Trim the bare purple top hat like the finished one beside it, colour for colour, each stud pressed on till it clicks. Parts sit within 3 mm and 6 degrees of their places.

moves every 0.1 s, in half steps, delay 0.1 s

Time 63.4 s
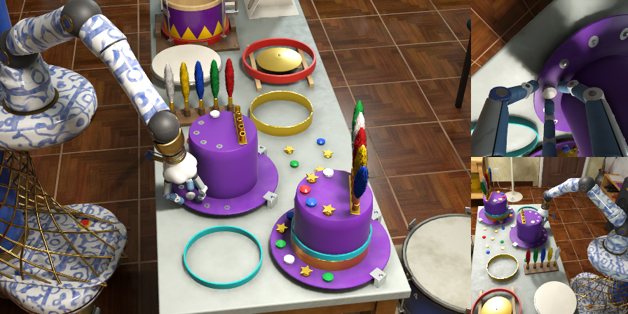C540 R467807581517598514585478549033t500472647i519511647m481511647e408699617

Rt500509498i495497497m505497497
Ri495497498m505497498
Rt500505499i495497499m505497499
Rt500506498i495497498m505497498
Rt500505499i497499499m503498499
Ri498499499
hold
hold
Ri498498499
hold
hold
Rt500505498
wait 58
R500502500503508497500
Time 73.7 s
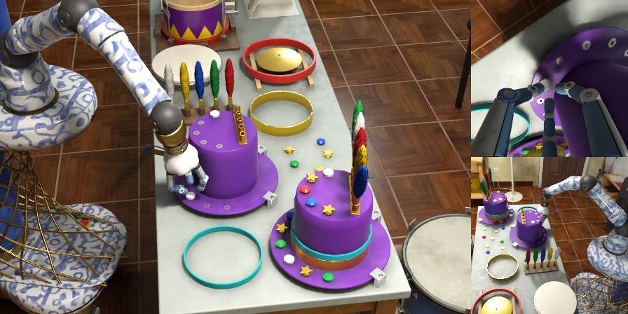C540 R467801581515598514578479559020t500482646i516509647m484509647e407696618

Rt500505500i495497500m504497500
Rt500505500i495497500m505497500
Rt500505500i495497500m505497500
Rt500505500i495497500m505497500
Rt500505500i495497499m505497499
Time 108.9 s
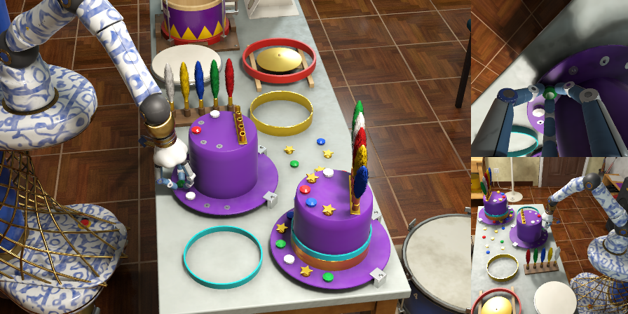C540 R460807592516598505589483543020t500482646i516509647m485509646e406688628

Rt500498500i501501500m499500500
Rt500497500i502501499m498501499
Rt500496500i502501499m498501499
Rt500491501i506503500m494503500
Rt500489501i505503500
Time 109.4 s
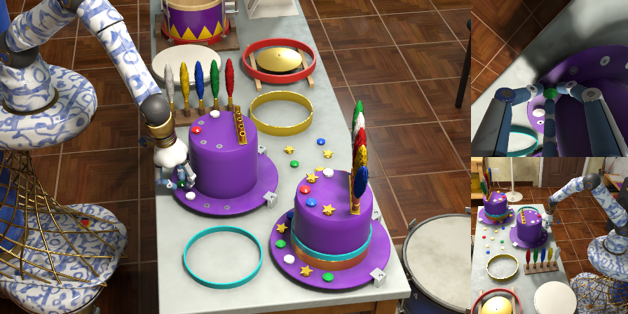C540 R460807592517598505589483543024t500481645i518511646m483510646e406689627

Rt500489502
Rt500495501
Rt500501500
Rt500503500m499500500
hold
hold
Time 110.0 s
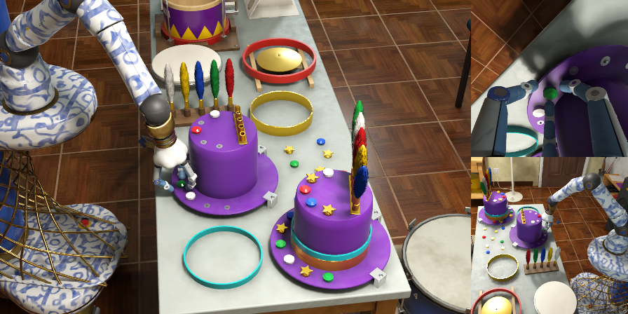C540 R460807592517598505589483543038t500472646i523513646m477513647e406689627

hold
R500486500502502499500
R503474501504506499500
R503470503504510499500
R506476504503512497500
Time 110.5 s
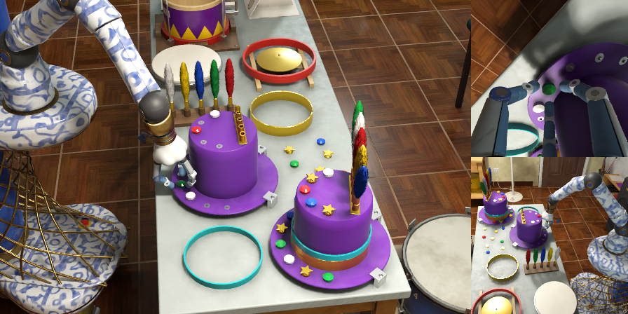C540 R460804592517598506590482540038t500473647i523514646m477513647e405687628

R505488502504510499500
R502496499502504499500
hold
Rt500503500i498499500m503499500
Rt500505500i496498500m504498500
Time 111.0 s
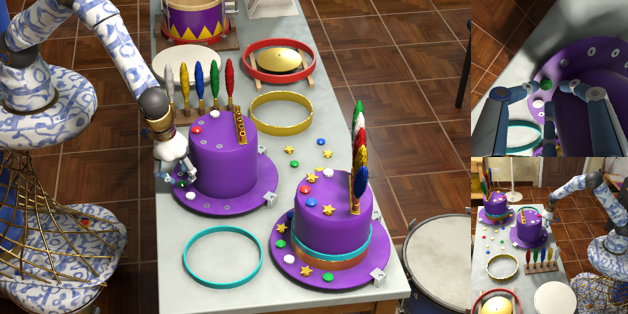C540 R461802592519598507592480535038t500473647i523514646m477513647e404686629

Rt500505500m504498500
Rt500505500i496498500m504497500
Rt500505500i496498500m504497500
Rt500505500i496498500m504497500
Rt500505500i496497500m505498500
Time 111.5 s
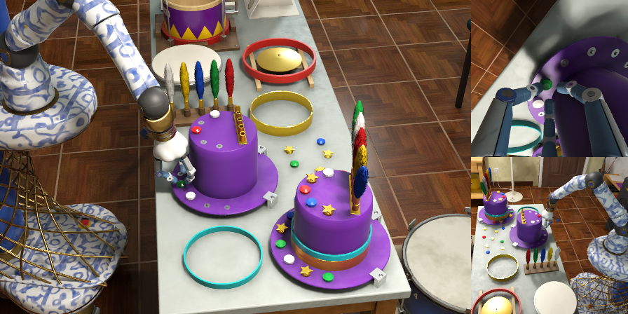C540 R461801592519598507591480535024t500481647i518511647m483510647e404686629

Rt500505500i496497500m505498500
Rt500505500i496497500m505498500
Rt500505500i496498500m505497500
Rt500505500i496498500m505497500
Rt500505500i496498500m505497500
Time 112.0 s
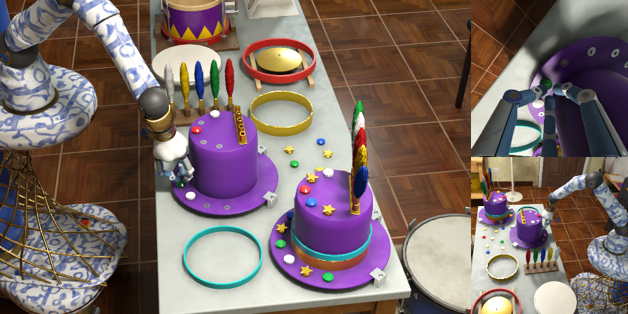C540 R461801592519598507591480535010t500488647i513507647m489506647e404686629

Rt500505500i496497500m505497500
Rt500505500i495497500m505497500
Rt500504500i495497500
R500508500i495497500
R500516500t500505497i495497497m506496496
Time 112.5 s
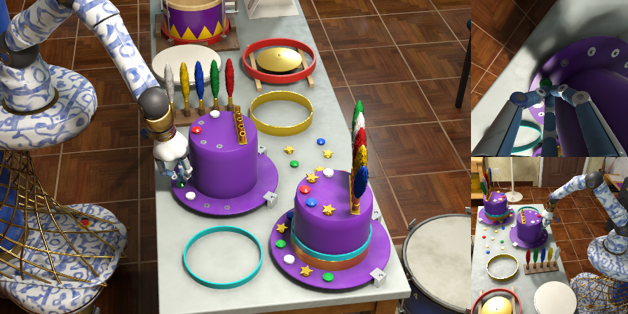C540 R461802592519598507591480535000t500493648i508504648m493504648e404686629

R500520500t500506497i495497497m507495496
R500520500t500511494i487492491m515491490
R501526502t500528480i466480468m535478466
R503530503t500538464i456474441m545472438
R503528503t500539463i456473439m545471435
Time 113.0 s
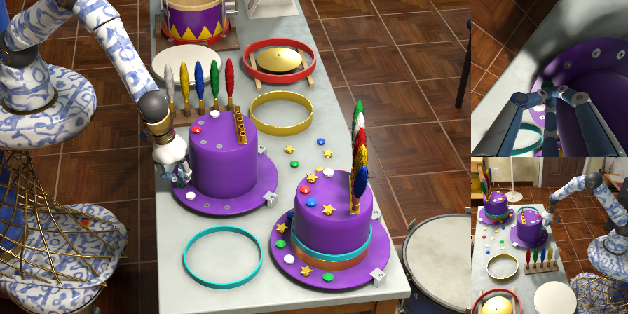C540 R460804592519598506591480535000t500497645i507505647m495505647e405687628

Rt500536468i457475447m544473444
Rt500533473i460476455m541473451
Rt500529477i463477461m538474458
R500524500t500526481i466478467m535475464
R500526500t500522485i469480472m532477470
R500528500t500519488i473482477m528479475
Rt500515492i477484483m524481481
Rt500511494i482486487m519484485
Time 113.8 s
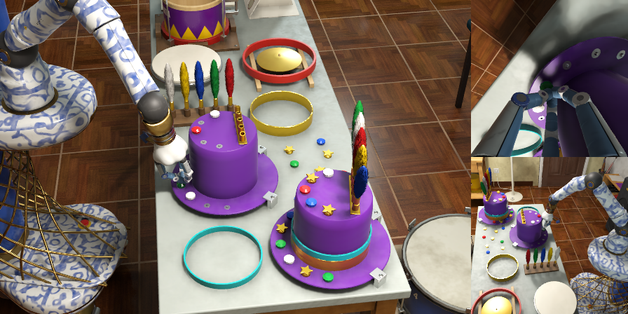C540 R461804592520598507591479535000t500499644i506507647m496508647e405687627

Rt500507497i487489491m514486490
Rt500502500i492492495m509489494
R503526501
R503512501
R503496501
R496478500i490491494
R484462497t500505497i489491493m511489492
R465452504t500507496i488492493m512490492
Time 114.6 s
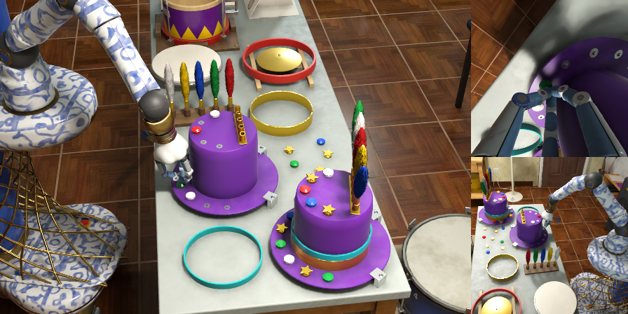C540 R460803592519598507591480535000t500497646i508506647m494506648e404686628

R448458515t500508495i487492492m513489491
R435474527t500510495i486491491m515489490e458456524
R434490534t500510494i485491490m516488489
R449498528t500505498i493495496m508493495
R465500520t500503498i495496497m506494496
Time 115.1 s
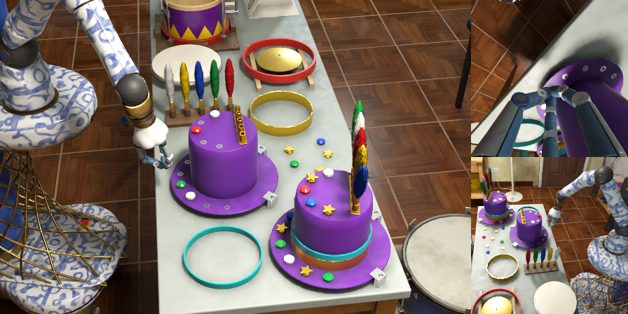C540 R447794597519598507591480535000t500496646i507505647m495506648e393675633

R483500511t500502498i495497497
R495500504m506495496
Rt500503498
hold
hold
B502496500
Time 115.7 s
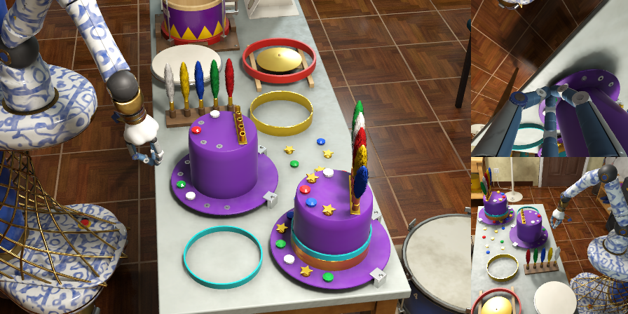C540 R442794600519598507591480535000t500495646i508505647m494505648e391673634

Rm506496496 B507490500
B512483500
R501502497t500503498 B516476500
B520469500
Rm505496496 B525463499
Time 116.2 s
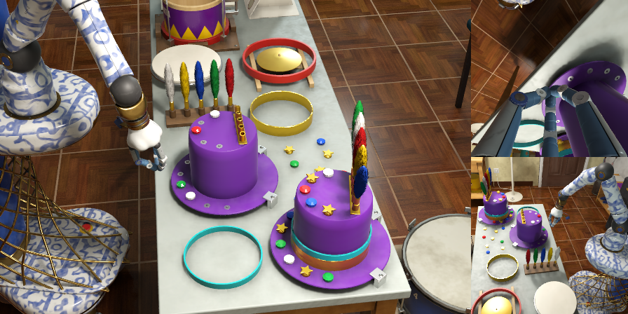C540 R446794593519598507591480535000t500495646i508505647m494506648e394673627

B528457499
B531452500
Rt500502499i495498497 B534448500
B537445499
B538442499
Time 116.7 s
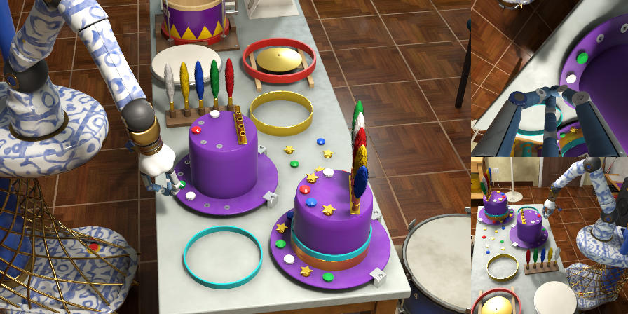C540 R456794567519598507591480535000t500495646i508505647m494506647e405673601

B539441500
B540440500
B540440499
B539441499
B537443499
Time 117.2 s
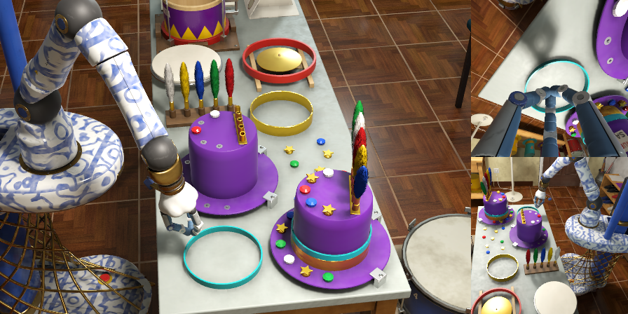C540 R472794532519598507592480535000t500494646i508505647m494506647e420673567

Rm505497497 B536446500
B533450500
B530454500
B527459499
B524465499
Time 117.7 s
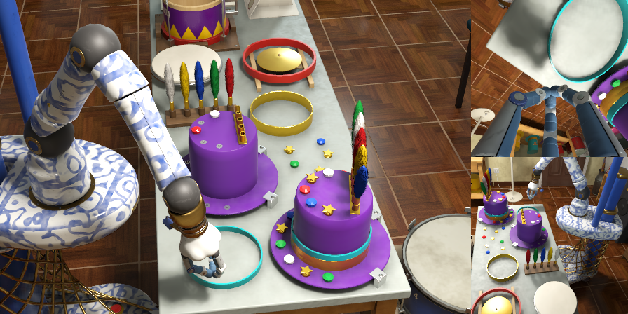C540 R485794501519598507592480535000t500495646i508505647m494506647e434673536

B519472500
B514478500
B510485500
B505492500
hold
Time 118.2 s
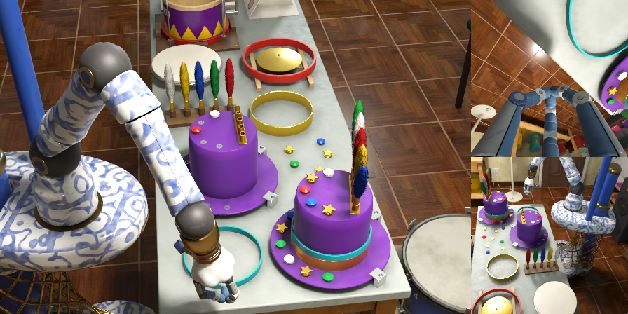C540 R491794486519598507592480534000t500495646i508505647m494506647e440673520

hold
hold
hold
hold
R503494520500502500500t500501499i496498498
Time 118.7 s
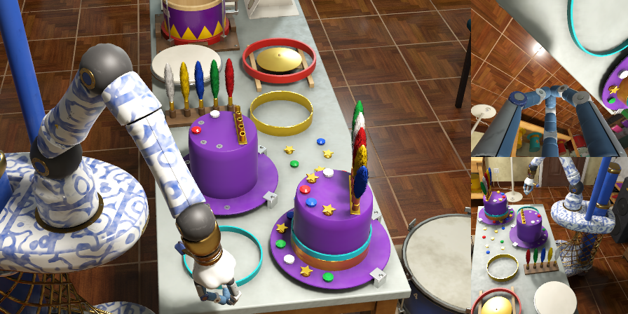C540 R492794485519598507592480535000t500495646i508505647m494506647e441673520

R510490543500504500500t500493500i502502499m497501499
R517484573501506502500t500481501i513508500m486508500
R521482593501508502500t500475501i518512500m480512500
R525480604501510502500i517510501m482510501
R528478605501510502500
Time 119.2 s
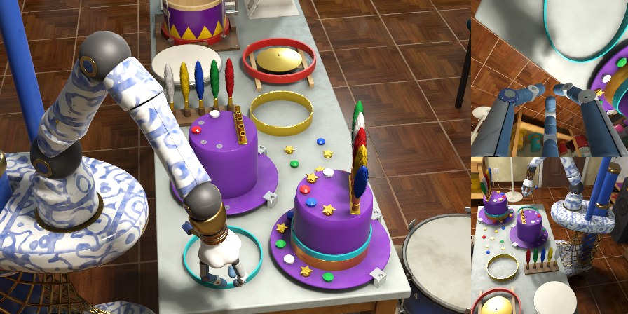C540 R494792496518598506593481531016t500483646i513508646m488509647e439670528

R528478607501510502500t500497500i504502500m495501500
R530480606501510502500t500501500i501500500
R532482606501510502500t500501500m500499499
R536484604501510502500
R538484605501510502500i500499500
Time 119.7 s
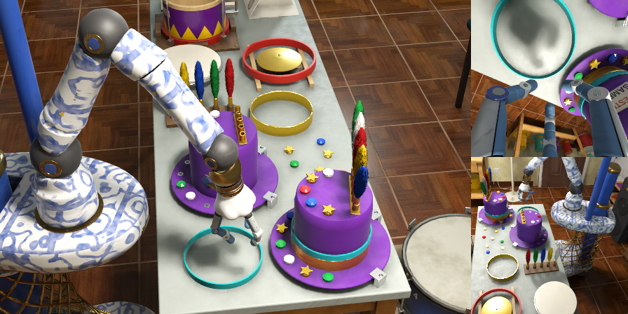C540 R503786527517598504596482522045t500469647i526516647m474516647e437667543

R540486605501510502500
R543488601501512502500t500501500i499499500m500499500
R547490600503512501500e521518554
R551492600503510501500
R554496597500510500500
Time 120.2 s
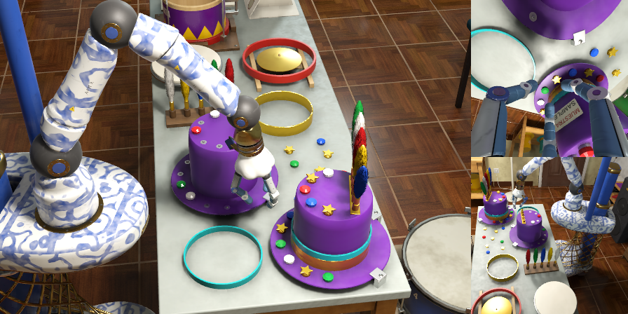C540 R514782554516599502598484512044t500470646i526515647m474515647e441670557

R554502597500510500500
R549506599500510500500
R543510601500512500500
R538514603502512499500
R529520604502510499500
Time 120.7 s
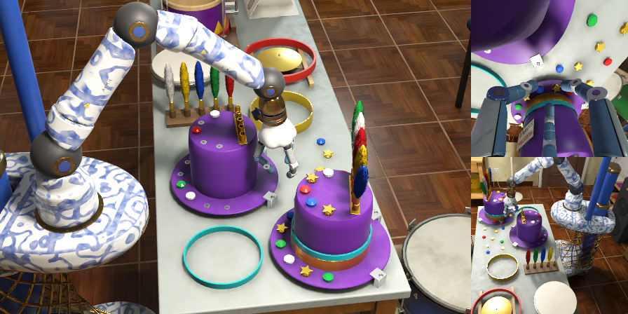C540 R527783578515599500599485503043t500470646i525515647m474515646e449680572

R524524607500510500500
R517526607500512500500
R511530607500512500500
R506532605502510499500
R503536604503510501500
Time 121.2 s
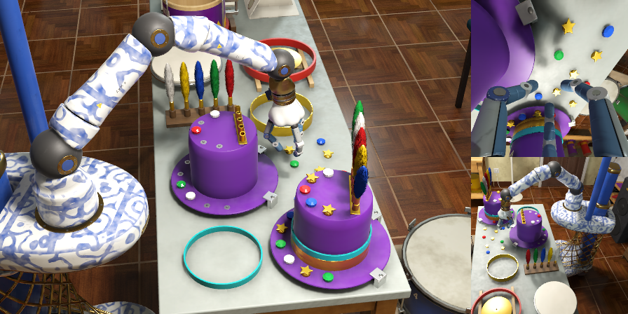C540 R534790609514599498599486491043t500470646i525515647m474515646e455694587

R501542598501510502500
R500546588500510500500
R500544560
R500538532502502499500
R502522510
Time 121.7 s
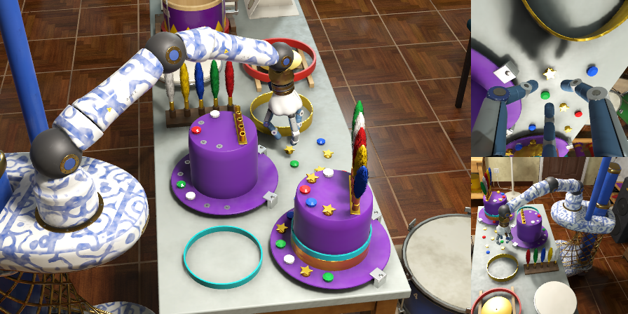C540 R534801633512599496598487483043t500470646i525515647m474515646e458713598

hold
hold
hold
hold
R503512501
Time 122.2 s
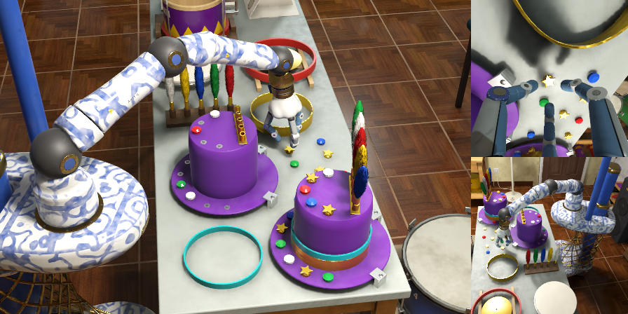C540 R534804634513599497598487483043t500470646i525515647m474515646e459715599

R504526500
R504534500
R503530501
R500528500
R502524499
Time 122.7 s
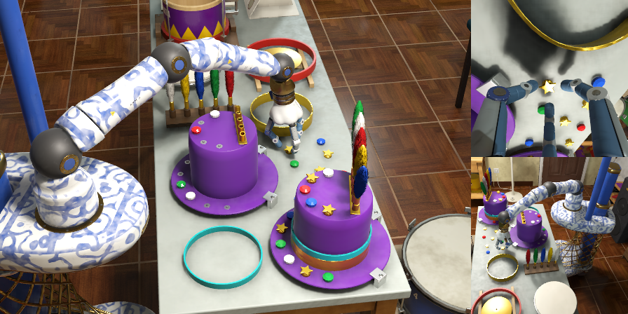C540 R535810634512599497598487483043t500470646i525515647m474515646e460720599

hold
R500504500
Rt500502500i497498500m502499500
Rt500508500i492495500m507496500
Rt500507500i495497499m506497500
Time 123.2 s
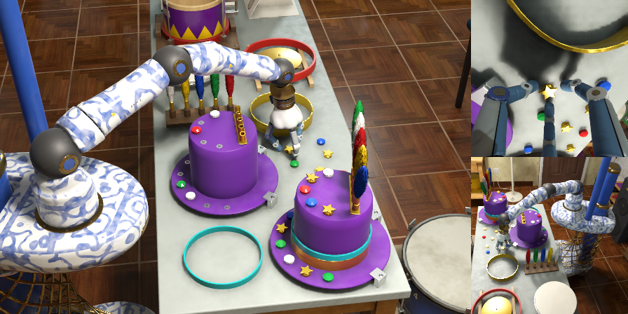C540 R535813634512599497598487483041t500472646i524514647m475514647e461721599

Rt500503499i494497498m505497498
Rt500504499i493496498m506497498
Ri494497498
hold
Rm504498499
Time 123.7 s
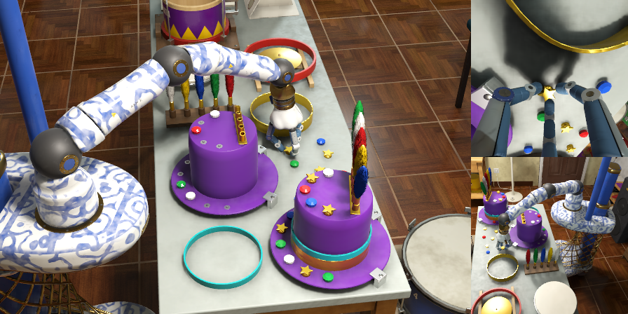C540 R535813634512599497598487483026t500478646i517510646m481511646e461722599

hold
Ri497498499
hold
R500496500
R498478501500502500500
R491460504500504500500
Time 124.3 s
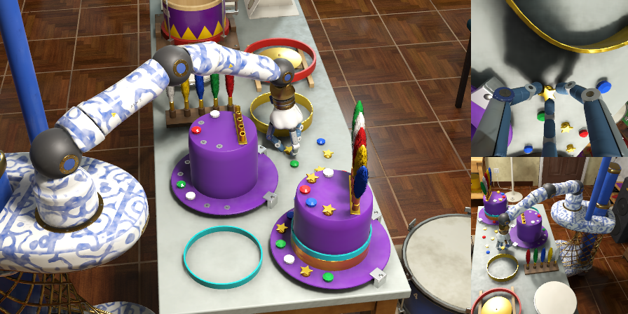C540 R535813634512599497598487483026t500478646i517510646m482511646e461721599

R465452514500512500500e464456518
R437454524499522498500
R412470532497530499500
R398486531498534501500
R392492524498536501500
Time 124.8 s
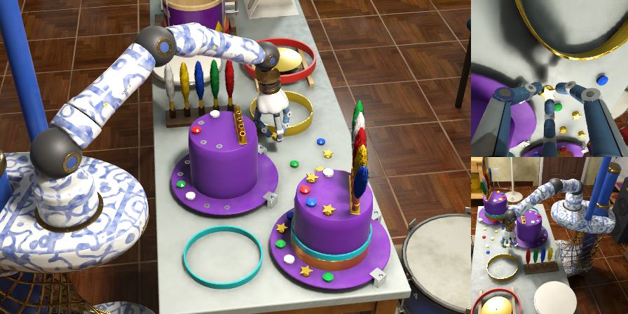C540 R526803638513599496595486471026t500478646i517510646m482511646e450709604

R388490515498536501500m503497499
R388486504497534499500
R389482495497534499500
R392478481497534499500
R395478467496534500500
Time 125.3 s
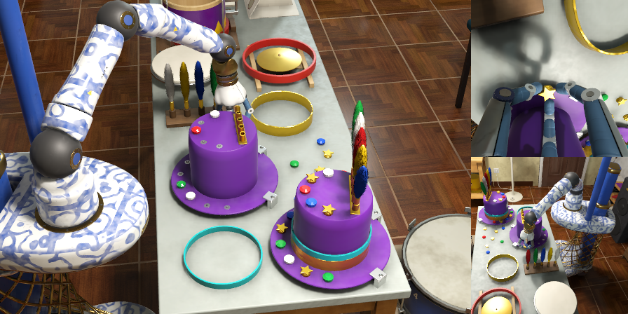C540 R494800642512599491579485440026t500478646i517510646m481510646e428696609

R405484453496534500500
R420492447497530499500
R452508454498520501500
R481522467498510501500
R497520482
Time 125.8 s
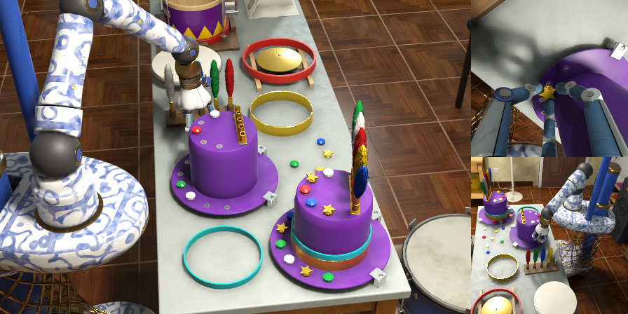C540 R471797631510599487560483422026t500478646i517510646m481510646e412684605

R500506494
R499500498498500501500
hold
hold
R506510498502506499500i497497498
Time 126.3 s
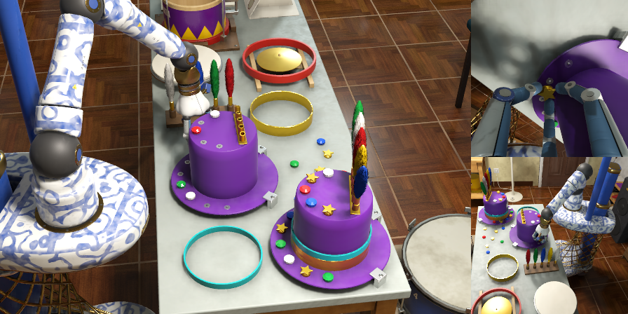C540 R471800628510598485559482421026t500478646i517510646m481510646e412685605

R509520495502510499500
R510526492501510497500
R507524495501508497500
R503520497
R501518497500502500500
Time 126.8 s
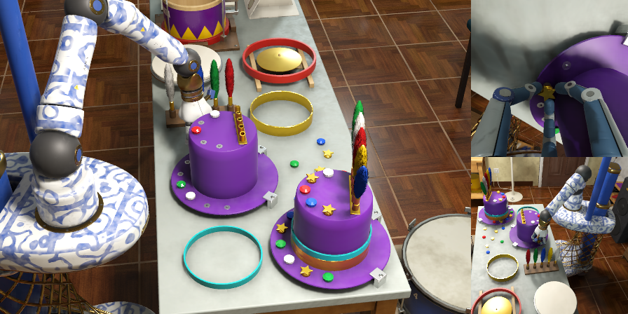C540 R473804627510598486553482417026t500478646i517509646m481510646e414687607

hold
R500504500
R500502500
hold
hold
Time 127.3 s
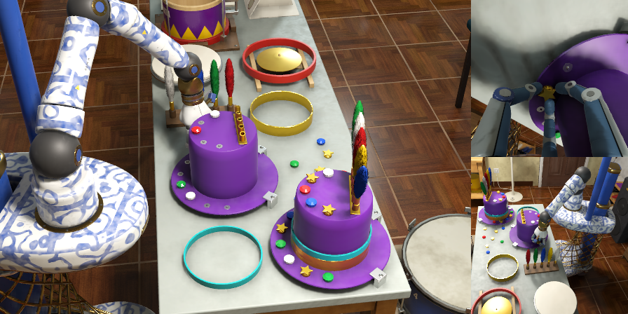C540 R473807627510598486552483416026t500478646i517510646m482511646e415689608

R500502500500504500500
R500502500500506500500
hold
Ri498499499m502497498
Rt500501500i499500500m501499500
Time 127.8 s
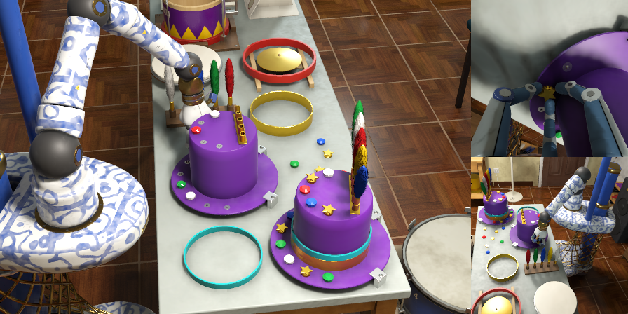C540 R473807627509599486550483415026t500478646i518510646m482511646e415689608

Rt500499500i501500500m499500500
Rt500498500i501500500m499501500
Rt500497500i502500500m498501500
Rt500496501i502501500m498501500
R500500500t500496501
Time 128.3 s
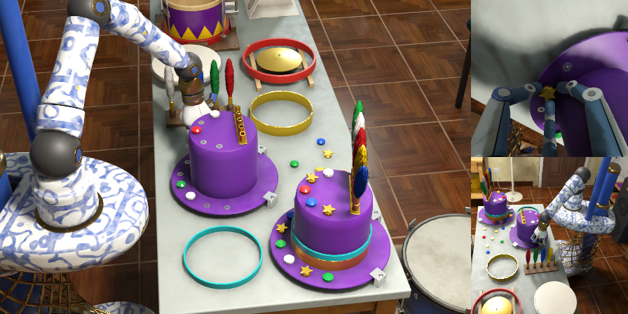C540 R473807627509598485550483415029t500478645i519511646m480512646e415689608

Rt500496501
Rt500496501
Rt500496501
Rt500496501
Rt500496501
Rt500496501
R500500500
R500490500e490500502
R499480498497498499500t500501500i502501500m498501500e486494497
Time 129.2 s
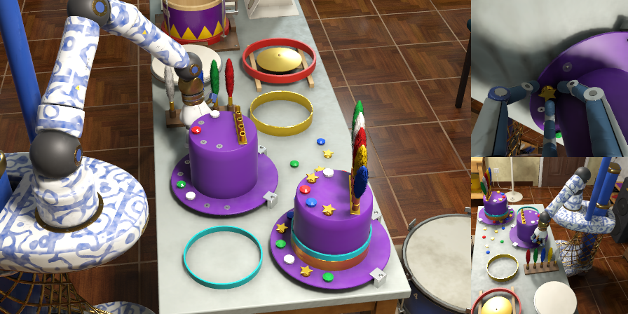C540 R473807627509598485550483415035t500472646i521512646m479513646e415689608

R499476496497496499500e487490494
R500480496497494499500e489490494
R500488496497496499500i501501500e492496497
R499496498497498499500e496500500
hold
